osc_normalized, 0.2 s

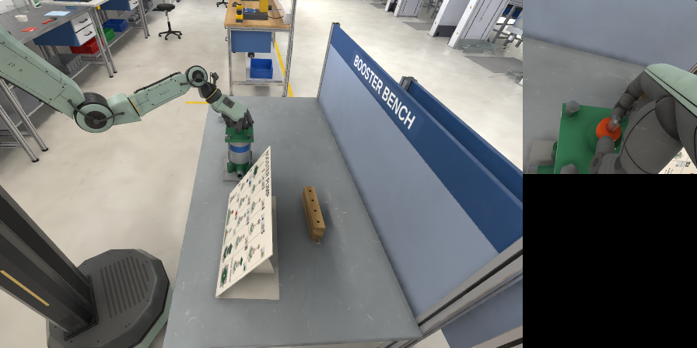R 756 -64 217, 20 10 -97, 58 -82 4, 11, tips 25 34 128, 24 75 131, 8 54 76, -13 52 68. Base. Camera 317 -859 808, 42 60 -68, 84 -54 4

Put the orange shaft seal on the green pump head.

[0.001, 0.005, 0.005, 0.000, 0.000, 0.000, 1.00, -0.003, -0.048, 0.029, -0.012, 0.054, 0.043, 0.000, 0.000, 0.000, 0.000, 0.000, 0.000, 0.000, 0.000, 0.000]
